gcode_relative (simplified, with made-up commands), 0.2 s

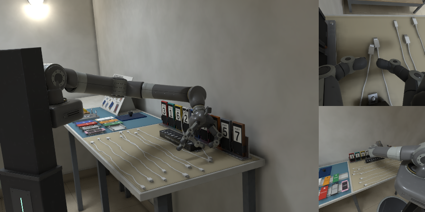R 393 -558 45, -56 -38 -74, -67 73 14, 18, tips 0 -22 158, 30 124 157, 0 19 160, -30 122 159. Base. Camera -991 -1081 537, 86 47 -19, 46 -88 -7

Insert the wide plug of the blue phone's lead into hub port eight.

G91 G1 X-14.5 Y-9.5 Z-20.1 A0.0 B0.0 C0.5 S17.6
